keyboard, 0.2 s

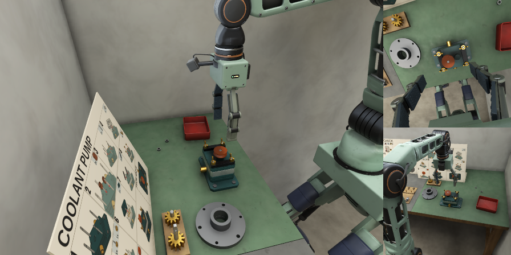R 82 327 522, 0 100 0, -22 0 97, 101. Base. Camera 522, -1 54 84, 100 2 0

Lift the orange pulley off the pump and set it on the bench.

> a10 f23 s1 x33
